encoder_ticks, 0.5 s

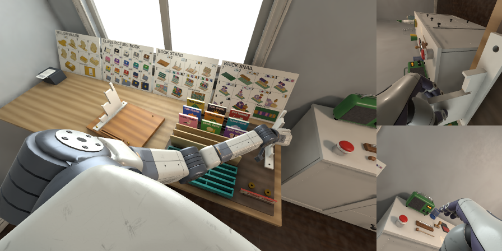R joints -28 64 31 130 37 -43 37, 502 -406 377, 53 0 -85, 85 0 53, 96, tips 15 -12 123, 21 106 124, 4 106 125, -13 107 122, -28 104 102. L joints 34 -9 -30 55 8 -31 -59, 711 -55 110, 71 22 -67, -29 96 0, 7, tips 15 -37 124, 24 -59 125, 6 -59 125, -10 -42 56, -22 -42 51. Torso joints 806. Base. Head 37 52. Camera 111 44 750, 49 36 -79, 60 -80 0
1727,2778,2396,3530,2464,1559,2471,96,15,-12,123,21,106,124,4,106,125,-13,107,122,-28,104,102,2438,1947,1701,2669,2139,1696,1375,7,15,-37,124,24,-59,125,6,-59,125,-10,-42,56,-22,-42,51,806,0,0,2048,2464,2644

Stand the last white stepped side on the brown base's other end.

1725,2777,2397,3531,2463,1559,2470,96,15,-12,123,21,106,124,4,106,125,-13,107,122,-28,104,102,2446,2122,1606,2990,2228,1483,1491,0,17,-58,116,21,-49,122,5,-48,120,-11,-43,56,-21,-41,52,806,0,0,2048,2463,2644
